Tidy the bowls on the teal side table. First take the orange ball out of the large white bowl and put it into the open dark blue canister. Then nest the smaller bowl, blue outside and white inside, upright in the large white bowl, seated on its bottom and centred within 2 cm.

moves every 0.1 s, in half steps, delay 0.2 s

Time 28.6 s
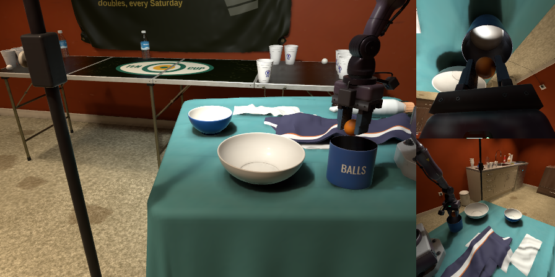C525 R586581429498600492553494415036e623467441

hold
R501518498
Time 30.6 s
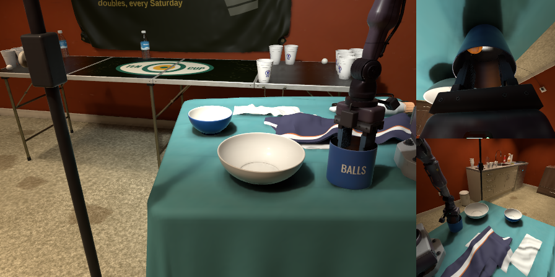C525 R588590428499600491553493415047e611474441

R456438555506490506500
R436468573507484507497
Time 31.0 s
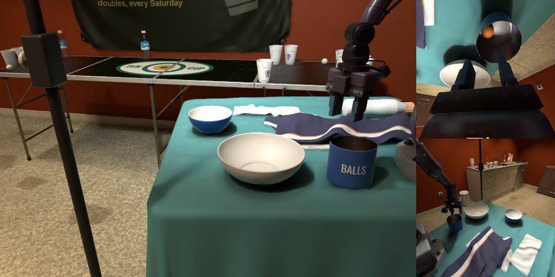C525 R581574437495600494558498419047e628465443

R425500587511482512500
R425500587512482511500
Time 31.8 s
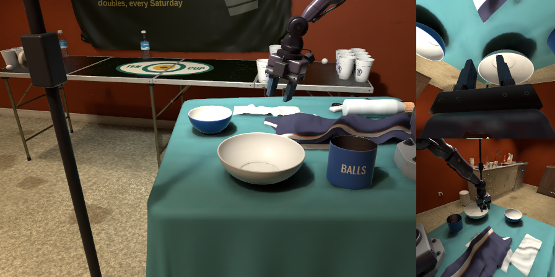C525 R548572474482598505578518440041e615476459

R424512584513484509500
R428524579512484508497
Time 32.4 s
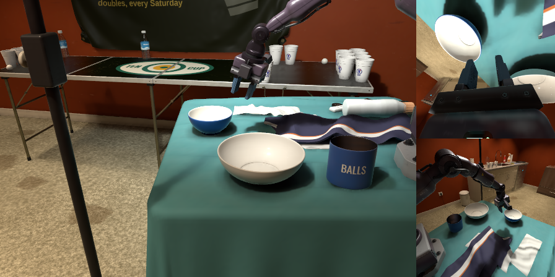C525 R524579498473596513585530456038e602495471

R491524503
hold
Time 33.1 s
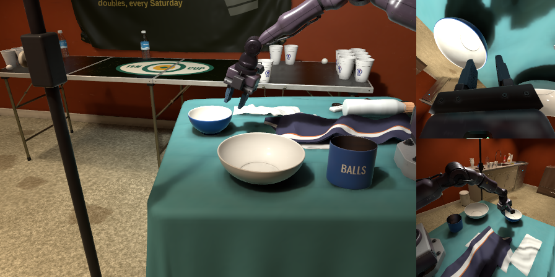C525 R520587501472595514585531458038e597504473

R483558510
R486550507
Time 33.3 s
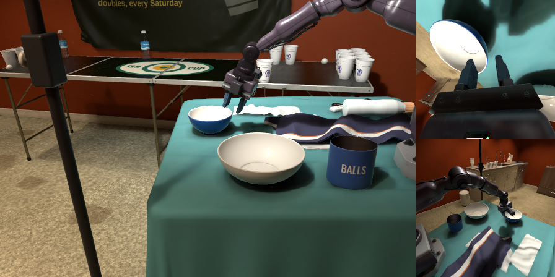C525 R519592502472595514585531458038e595508474

R491536506
R495518504
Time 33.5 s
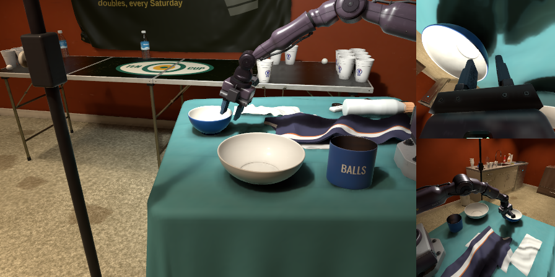C525 R517598503473595513586530458038e593515475

R497506501
hold
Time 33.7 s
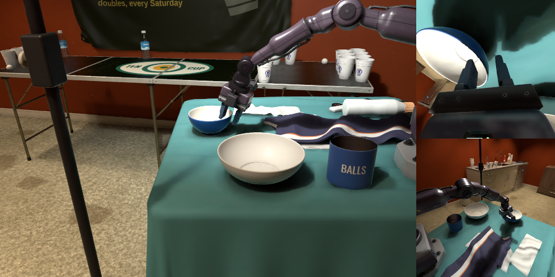C525 R516602503473595513586530458038e592519475

R500500500499500502462
hold
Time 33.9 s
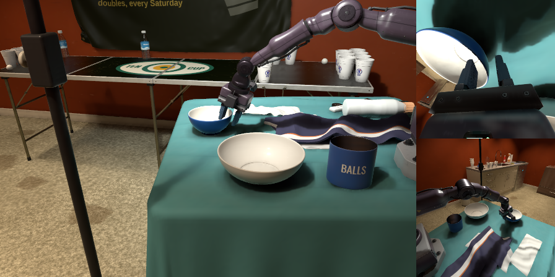C525 R516602503472595513586531458038e592520475

hold
hold
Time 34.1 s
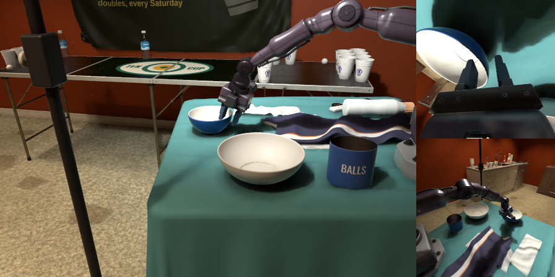C525 R516602503472595513585531458025e592520475

hold
hold
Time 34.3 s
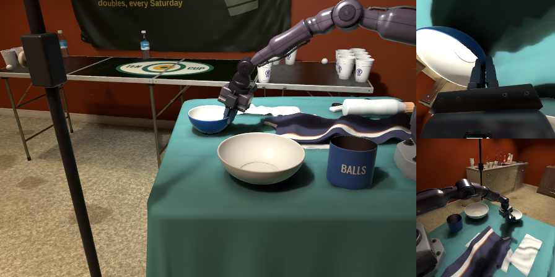C525 R516602503472595512585531458006e592520475

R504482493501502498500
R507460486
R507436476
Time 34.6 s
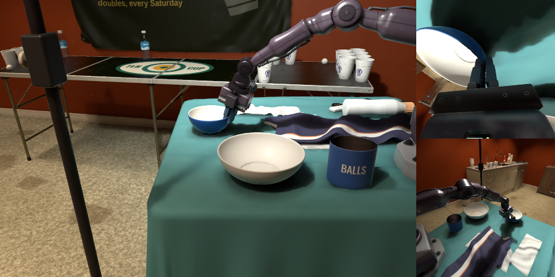C525 R516602503472595512585531458006e592520475

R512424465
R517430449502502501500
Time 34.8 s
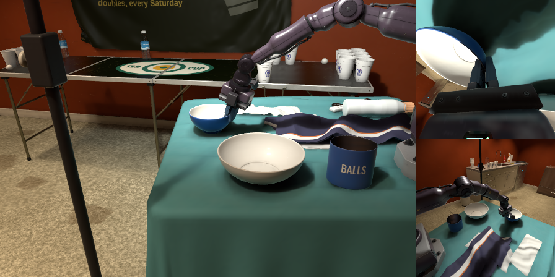C525 R517598502473595513585530457007e593516474

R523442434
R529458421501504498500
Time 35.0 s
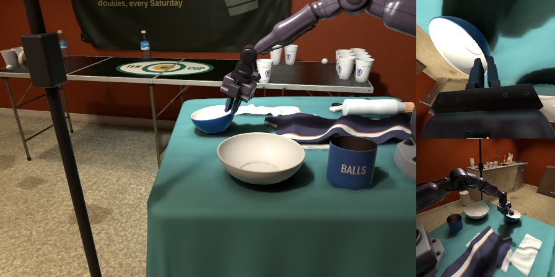C525 R518590498472595513585531458010e595508472

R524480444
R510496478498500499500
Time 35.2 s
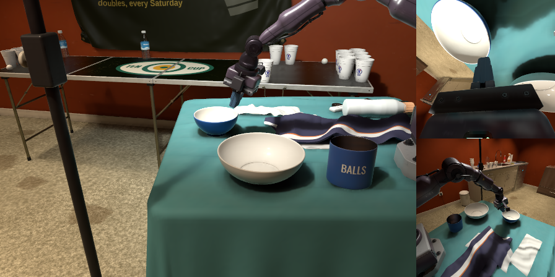C525 R521583491472595514585531457000e597499468

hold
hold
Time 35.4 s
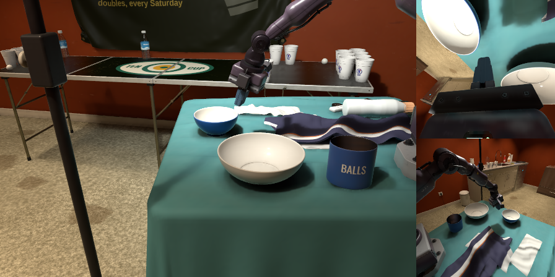C525 R524581484473595515584531456000e598493464

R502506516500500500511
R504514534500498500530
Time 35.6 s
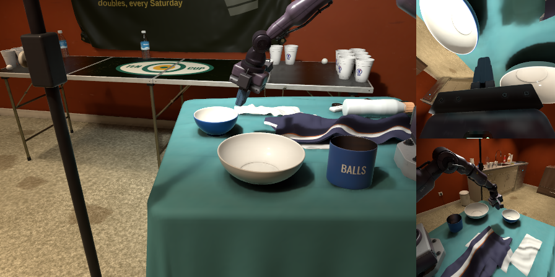C525 R524581484473595514584531456000e599493464

R505522549
R504524555499496502517
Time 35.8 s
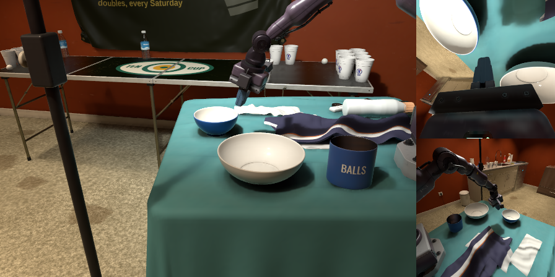C525 R524581485473595514584531456000e599494465

R504520548
R504514534500498500500
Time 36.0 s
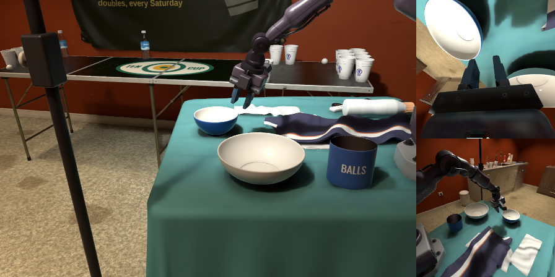C525 R524583491473595514585531457030e599496468

R502506516
R501502506
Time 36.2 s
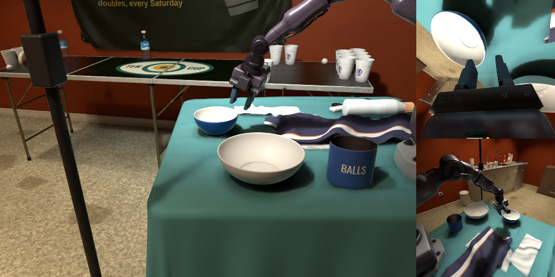C525 R525586496472595513585531458038e599499472

hold
hold
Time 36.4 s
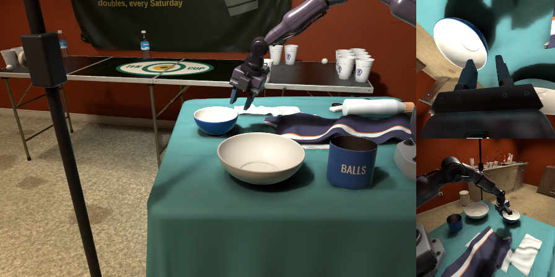C525 R525587498472595513586531458038e599501473

R494518501
R489538505
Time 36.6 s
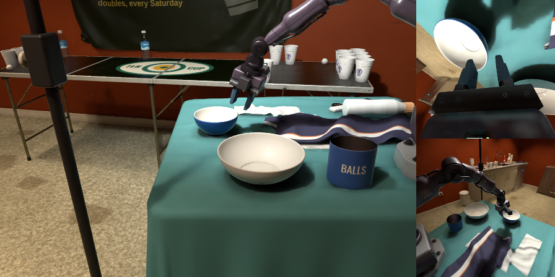C525 R525587498472595513586531458038e599501473

R486552507
R484554509
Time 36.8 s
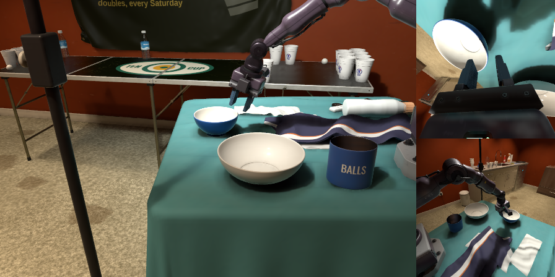C525 R524589499472595513586531458038e599502473

R487548505
R491534503
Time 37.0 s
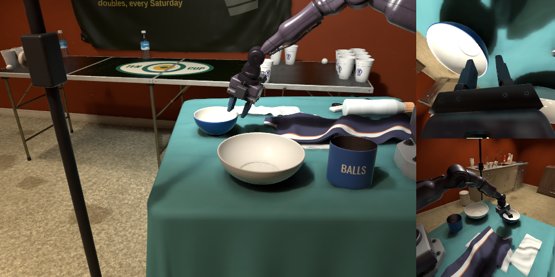C525 R522595499472595513586531458038e596506474

R496518502
hold
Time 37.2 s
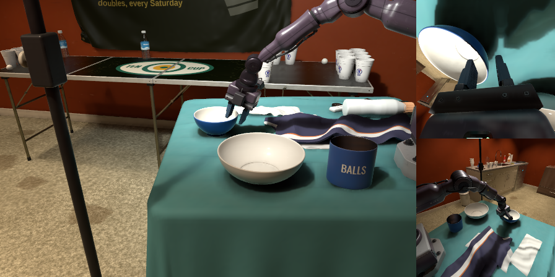C525 R521600500472595513586531458038e594511474

hold
R500500500500500500462
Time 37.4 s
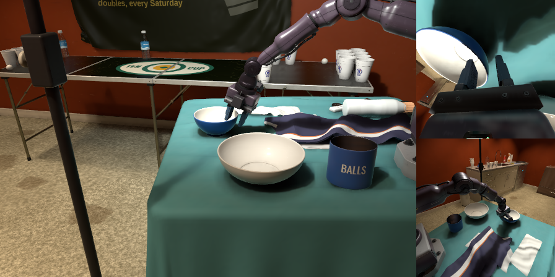C525 R521601500472595513586531458038e594513474

hold
hold
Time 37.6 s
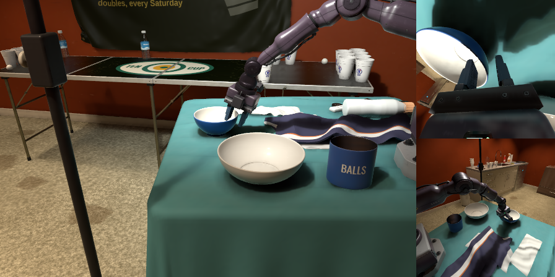C525 R521601500472595513586531458038e594513474

hold
hold
